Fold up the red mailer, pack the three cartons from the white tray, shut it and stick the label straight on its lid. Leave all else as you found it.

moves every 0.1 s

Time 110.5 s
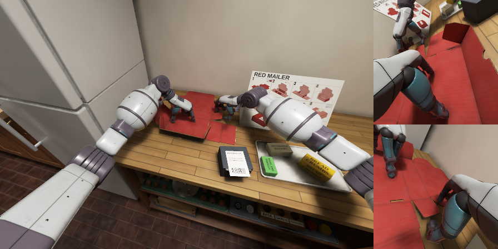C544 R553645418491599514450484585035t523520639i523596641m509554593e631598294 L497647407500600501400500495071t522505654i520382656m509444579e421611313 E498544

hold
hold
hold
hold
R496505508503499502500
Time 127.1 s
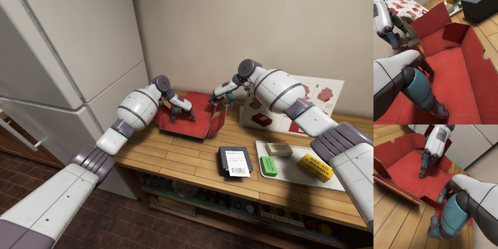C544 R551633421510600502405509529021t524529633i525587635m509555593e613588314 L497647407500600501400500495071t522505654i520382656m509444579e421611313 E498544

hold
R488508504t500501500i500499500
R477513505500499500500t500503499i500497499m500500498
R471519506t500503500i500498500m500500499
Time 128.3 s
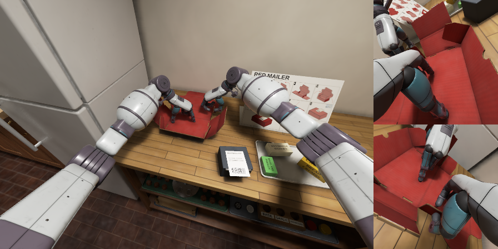C544 R539642422510599502405509529008t524537633i527576635m509555593e606591317 L497647407500600501400500495071t521505654i520382656m509444579e421611313 E498544

Rt500503500i500495500
Rt500503500i501495500
Rt500504500i500495500
Rt500504500i500495500
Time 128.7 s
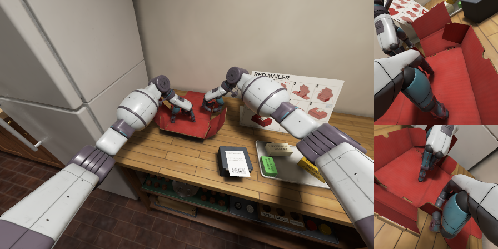C544 R539642422510600502405509529001t524540633i527570635m509555593e606591317 L497647407500600501400500495071t521505654i520382656m509444579e421611313 E498544

Rt500504500i500495500
Rt500501500i500496500
Rt501503498i501498498m500500499
Rt501508496i501494495m500499496
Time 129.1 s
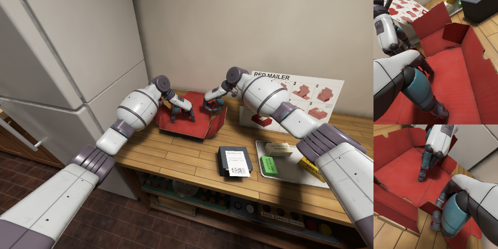C544 R539642422510600502405509529000t524543633i528565635m509555593e606591317 L497647407500600501400500495071t521505654i520382656m509444579e421611313 E498544

Rt502513494i502490493
Rt502513494i502490494m500500496
R499500500500500498500t502515494i503488494m500500496
R497495494501499493500
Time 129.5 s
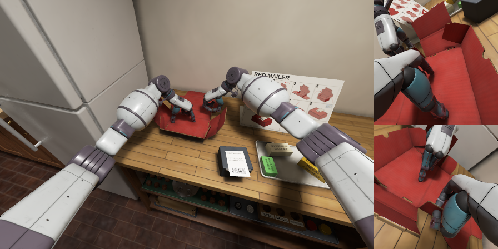C544 R539642422510599502405509529000t524544633i528564634m509555589e606591317 L497647407500600501400500495071t522505654i520382656m509444579e421611313 E498544

R495492489501499490500t502515493m500500496
R495492486501499488500i503488492m500500496
R495493484502500488500i503487491m500500496
R495493483502499489500
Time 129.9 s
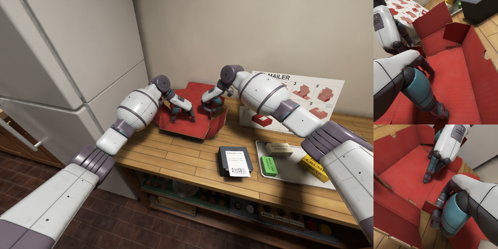C544 R537639416525597505407522528000t525546634i528565636m509556584e608588317 L497647407500600500400500495071t522505654i522382656m509444579e421611312 E498544

R494495482503499491500t501513492m500500496
R493497482503499494500
R492500481504498497500m500500497
R492503481504498498500
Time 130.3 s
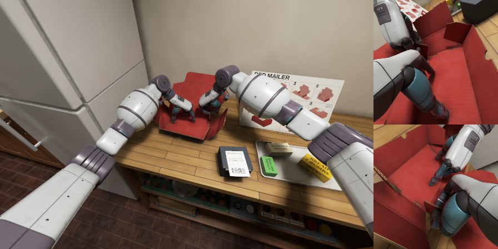C544 R535638409533594512408528528000t525546634i528566636m509556580e612588314 L497647407500600500400500496071t522505654i523382656m509444579e421611312 E498544

R491506482504498498500
R491509483503498498500
R492511486503498498500
R494513489
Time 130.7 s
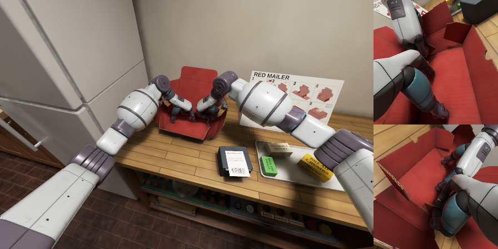C544 R532640403534592519408528528000t525545633i528566636m509555579e616591311 L497647407500600500400500496071t522505654i523382656m509444579e421611313 E498544

R496512493500499499500
R498510497499499499500
hold
hold
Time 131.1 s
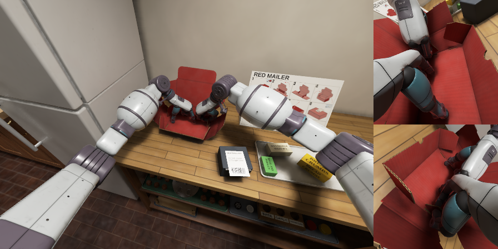C544 R531642401534592520408528528000t526545633i528566636m509555579e617592310 L497647407500600500400500496071t521505654i523382656m509444579e421611313 E498544

R500507499499501499500t499513493i503485489m500500499 L494506499
R501509497 L488489496
R502508497499501499500 L482469493
L479453489501497499500t500493500i500506500
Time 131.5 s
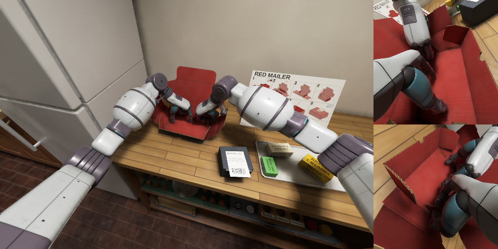C544 R532642399534592520409528529000t526544632i529565635m509555579e618592307 L493641404500600500400500495053t522491655i522391658m509444579e417611310 E498544

R501505499 L478454488501491497500t500486499i501514500
L483470491500488497500t499512498i499486497m500501514
L490487497t500515498i499485497
Li499486497m500500508
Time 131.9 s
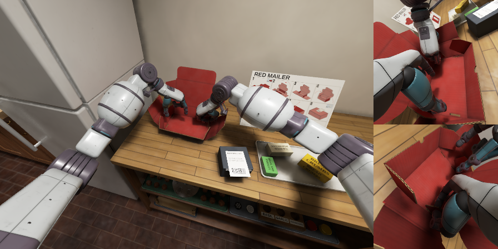C544 R532642400534592520409528530000t525544633i529565635m509555578e619593308 L487627401503600502401503484059t521495654i521385656m509446590e409611308 E498544

Li500499499m500500503
hold
R500500500500500500500 L500500500
hold
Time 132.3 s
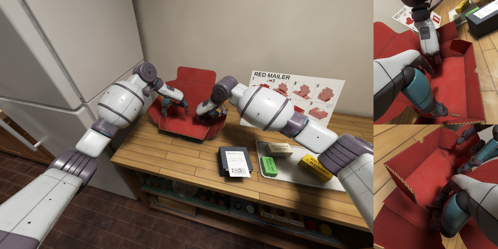C544 R532642399534592520409527530000t525544633i529565635m509555578e618593307 L486627401503600501401503484065t522500653i521384655m509446593e409611308 E498544

hold
hold
R500504500
hold
R500506499499500498500 L497496499501497499500
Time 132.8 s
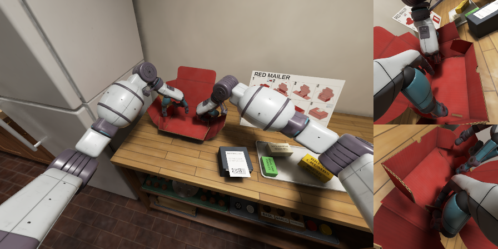C544 R532641400533592520408526530000t524544633i529565635m509555578e619593307 L486627401503600501401503484065t522500653i521384655m509446593e409611308 E498544

R500508497498499497500 L494488498501492497500
R500508497497499497500 L491482497502489496500
L491481496502488496500
L489480496502486496500
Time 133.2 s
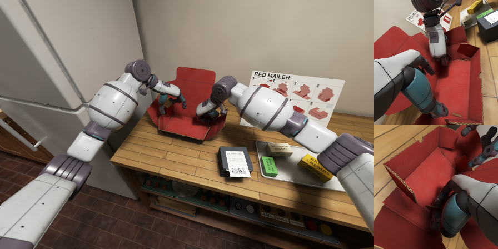C544 R532642399535592519409528529000t525544633i529565635m509555578e618593308 L484620400507600505405508469065t522500653i521384655m509446593e405612304 E498544

L487479496501483495500
L485479495501481495500
L484481495502481495500
L483486496502480495500
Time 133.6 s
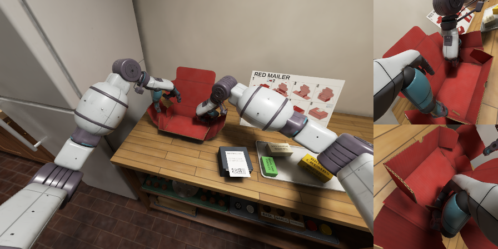C544 R532642399535592519409528530000t525544633i529565635m509555578e618593308 L477611398512599509417515446065t522500653i521384655m509446593e398616298 E498544

L483491497502480495500
L483496497501480496500
R501505500 L483500497501480497500
L482502498501480497500
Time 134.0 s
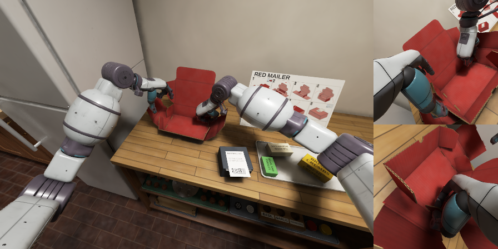C544 R532642399535592519409528529000t525544632i529565635m509555578e618593308 L471609397514598515437520425065t522500653i521384655m509446593e394620291 E498544

L482505498501480497500
L481505499501480497500
L482506499501480498500
L483506499501480498500
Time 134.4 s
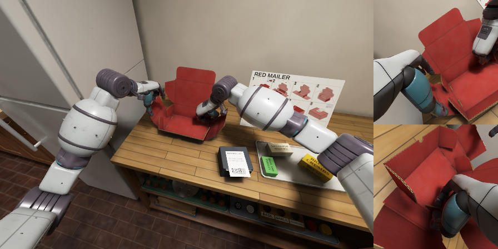C544 R532642399535592519409528529000t525544632i529565635m509555578e618593308 L463611396514597520461524411065t522500653i521384655m509446593e392625284 E498544

L483506498502480498500
L482506498501480498500
L482507498501480498500
L482506499501480498500
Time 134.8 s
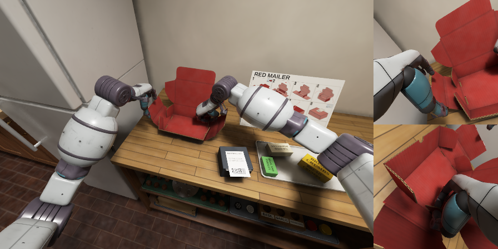C544 R532642399535592519409528529000t525544632i529565635m509555578e618593308 L456613396512596525488526404065t522500653i521384655m509446593e393631278 E498544

L483508499501480498500
L481513499500480497500
L479522498500481497500
L481534498499489497500
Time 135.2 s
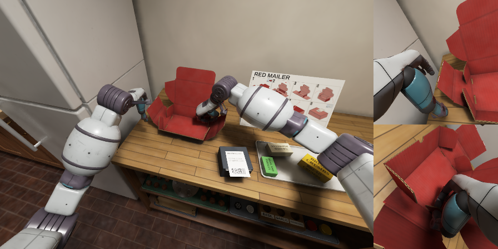C544 R532642399535592519409528529000t525544632i529565635m509555578e618593308 L449617395510596528512527404065t522500653i521384655m509446593e397637273 E498544

R500505500 L489545497498500497500
R499508498500500499500 L504541494500507498500
R498512494501499498500 L520526491503508499500
R499515493 L531511488506503501500
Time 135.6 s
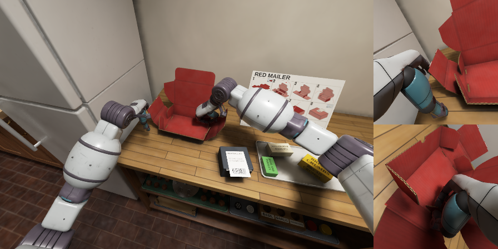C544 R531644397535591521409528530000t525544632i529565635m509555578e619593307 L451631392514595529508528404065t522500653i521384655m509446593e397642263 E498544

R500516496 L535504487508497503500
R501514499 L535503485509491504500
L532501485510488505500i500501500
L523501489507490504500
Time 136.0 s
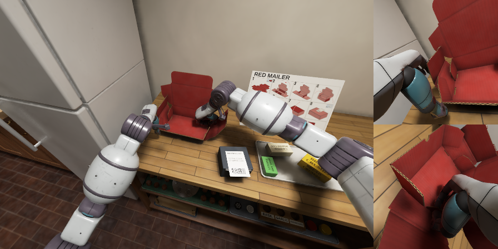C544 R531646397535591521409528530000t525543632i529565634m509555578e619595306 L463632386505591542518540410064t522500653i521384655m509446593e408649257 E498544

L512501495503494503500
hold
hold
hold
hold
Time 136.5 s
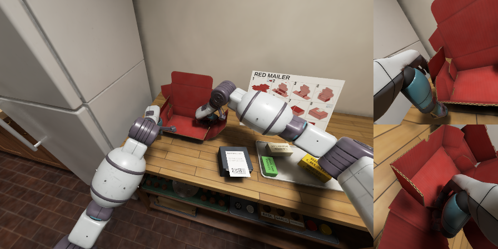C544 R531646397535591521409528529000t525543632i529565634m509555578e619595306 L465631386502590543520542411064t522500653i521385655m509446593e413651256 E498544

hold
L500502502
Li501500499
hold
L500501502
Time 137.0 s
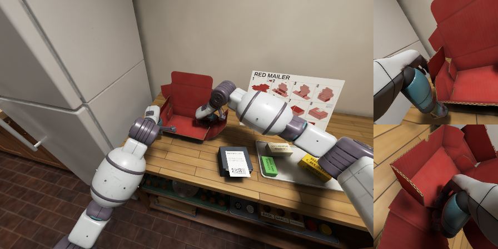C544 R531646397535591521409528529000t525543632i529565634m509555578e619595306 L465632386502590543520542411064t522500653i522385654m509446593e413651256 E498544

Li500499500
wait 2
L504499509
L508498516501499501500
L511497521501498501500
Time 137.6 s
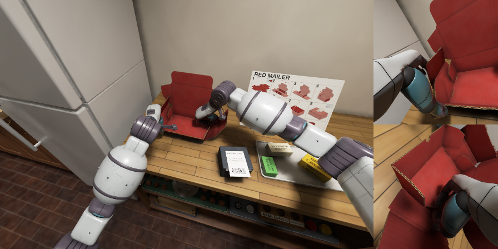C544 R531646397535591521409528530000t525543632i529565634m509555578e619595306 L466631389502590543520542412065t522500653i522384654m509446593e415651259 E498544

L511498520501498501500
Rt501515494i502487492 L513496518502501502500t500499500i500500501
L515496513504505502500
L518497506503510502500e489495505
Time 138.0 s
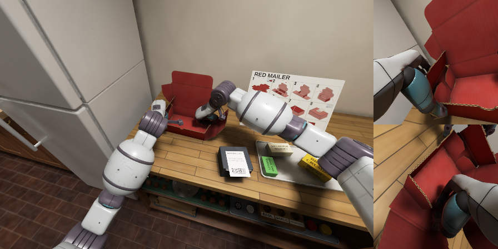C544 R531646397535591521409528529000t524543632i528565634m509555578e619595306 L470629395500589545520544412065t520501653i522383655m509446593e419650264 E498544

L519498501501514501500m500499500
R502507501500500499500 L519501500497515500500
L520505501492514499500t502498501
L516509504487512498500i500501500
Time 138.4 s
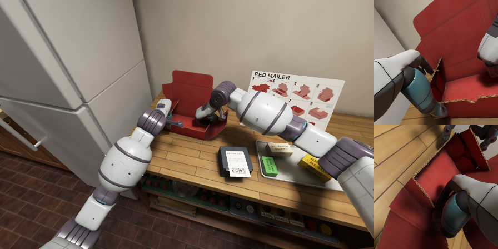C544 R531646397535591521409528529000t524543632i528565634m509555578e619595306 L479629395508590542501542409066t520501653i521383655m509445593e413646268 E498544

L512511505486511498500t502498500
L507509504490507498500t503497500
L503506502i502503500
L501503502498501499500m500501500
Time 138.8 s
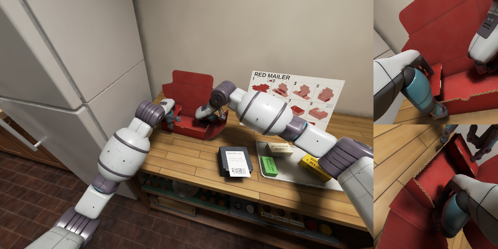C544 R531646397535591521409528529000t524543632i528565634m509555578e619595306 L482632396513595530493531405066t521500653i520382654m509445593e412643274 E498544

L501503502
Li502504501
hold
L501503501
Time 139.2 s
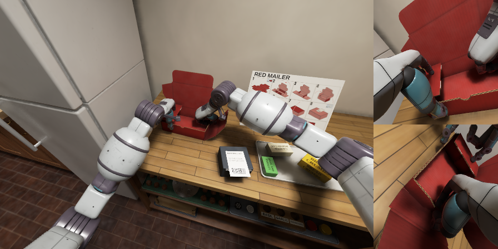C544 R531646397535591521409528529000t524543632i528565634m509555578e619595306 L482632396513595530492531405065t521500653i521383654m509446593e412643274 E498544

L501503501499501500500t502496501i501505501
L497503502498507501500
L492503503498514501500
L487503503498519501500t501498500
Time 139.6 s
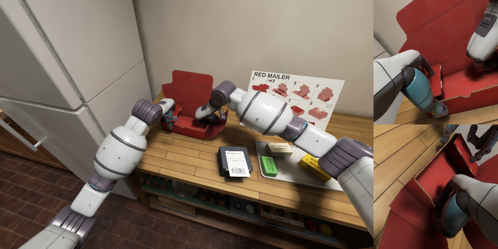C544 R531646397535591521409528529000t524543632i528565634m509555578e618595306 L481632396515595528483530406063t523499654i521384654m509446593e407641275 E498544

L486503503498520501500t498498500i500504501
L487502503498521501500t498495500i500508501m500500498
L488502502498521501500t499490501i500514501m500501496
L488502501499521501500t500485501i501519501
